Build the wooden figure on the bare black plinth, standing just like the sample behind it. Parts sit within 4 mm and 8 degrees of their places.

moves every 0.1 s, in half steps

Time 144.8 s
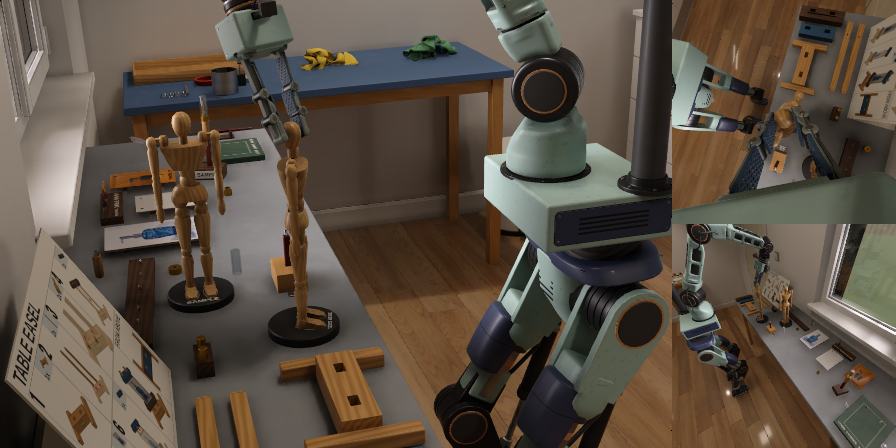C522 R477595583530590468427500432029e540510622

R500512500
R500510500
R500510500
R500510500
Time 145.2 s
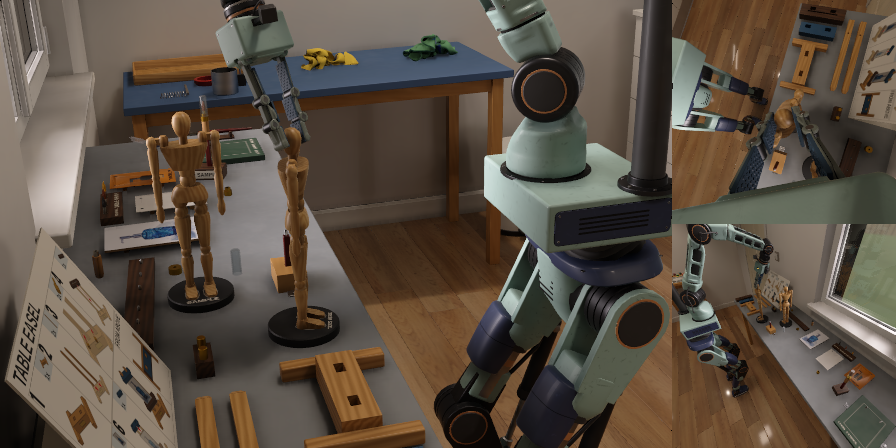C522 R478597583530590468427501432029e540511623

R500508500
hold
R500500500
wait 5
R500500500500500500518
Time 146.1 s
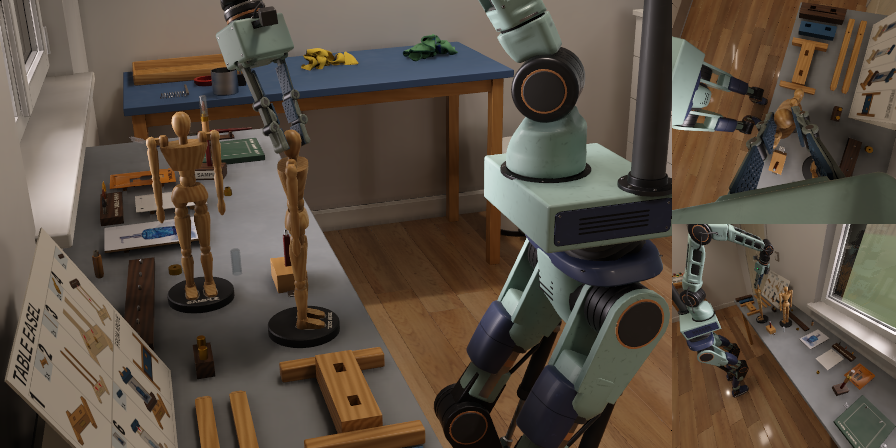C522 R477598583530590468427500432029e539511623

hold
hold
hold
hold
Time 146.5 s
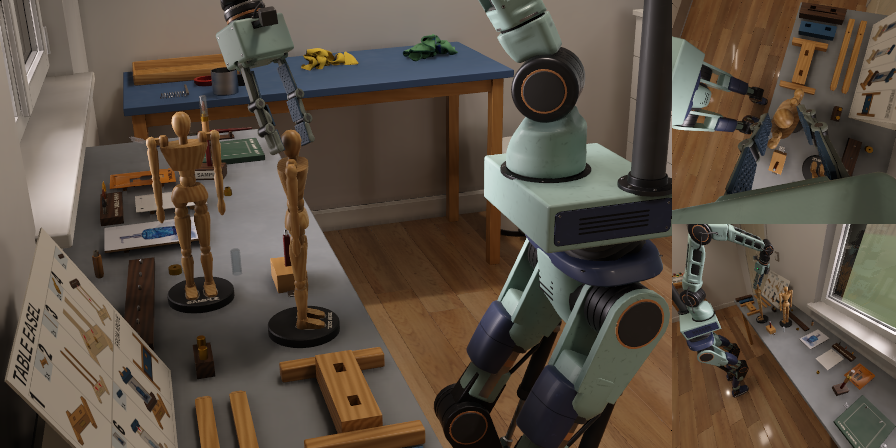C522 R477598583530590468427500432047e539511623

hold
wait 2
R498490501
R496478505
R494460509
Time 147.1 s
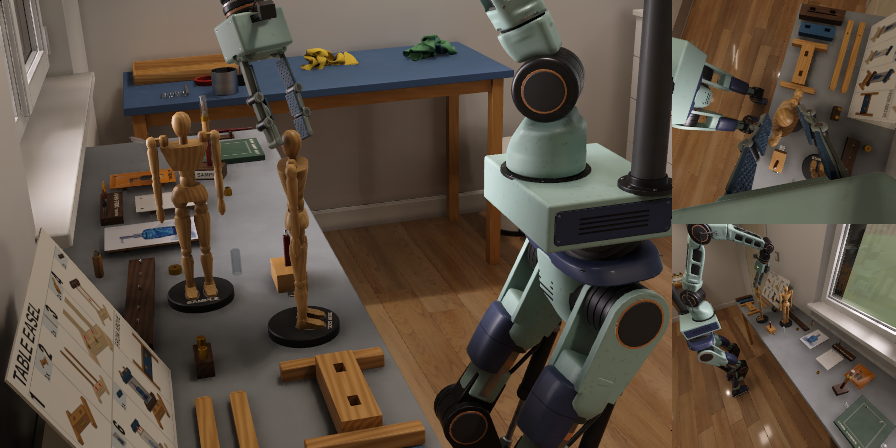C522 R477595584530590469427500432047e540511623

R489444513
R485440530
R483444550
R485460565
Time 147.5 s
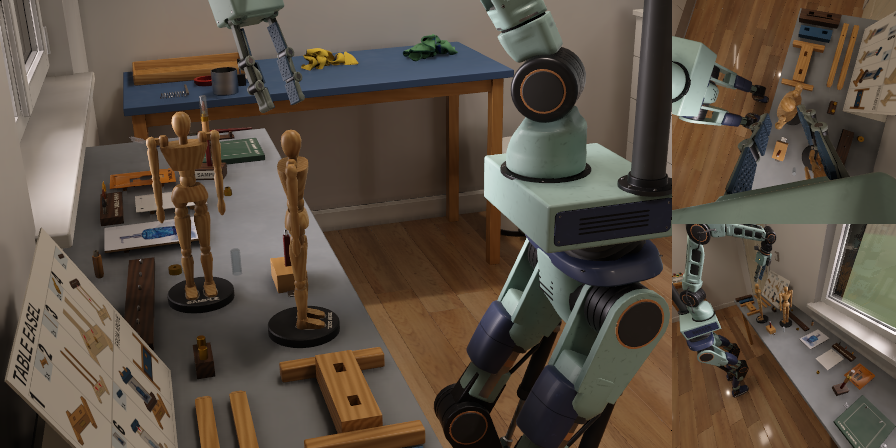C522 R474583590529590469427500432047e540510624

R488474566
R492488552
R495496534
R498500515
